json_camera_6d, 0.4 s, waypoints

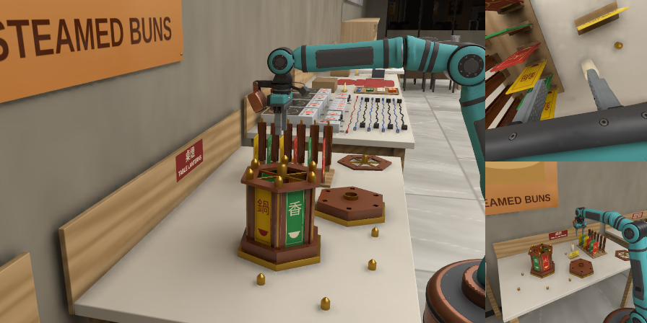R 128 -108 1599, 1 96 30, -33 28 -90, 58. Camera 580, 0 -96 -29
{"arm": {"position": [0.128, -0.108, 1.599], "rotation": [0.944, 0.086, -0.319, -0.331, 0.283, -0.900], "gripper": 0.058}}

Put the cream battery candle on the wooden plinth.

{"arm": {"position": [0.053, -0.021, 1.595], "rotation": [0.943, 0.091, -0.319, -0.331, 0.278, -0.902], "gripper": 0.058}}
